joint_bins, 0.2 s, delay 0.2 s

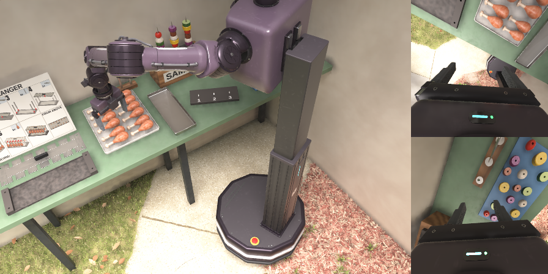R joints 65 75 -76 90 -80 -15 3, 446 -476 213, 3 -15 -99, -98 -19 0, 65. L joints -40 122 17 100 -59 19 121, 452 430 288, 0 0 -100, 0 -100 0, 110. Torso joints 945. Base. Camera -452 927 1245, 43 -49 -76, -80 -60 -7

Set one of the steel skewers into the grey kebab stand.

129 126 133 104 125 140 140 59 128 128 128 128 128 128 128 255 128 128 128 128
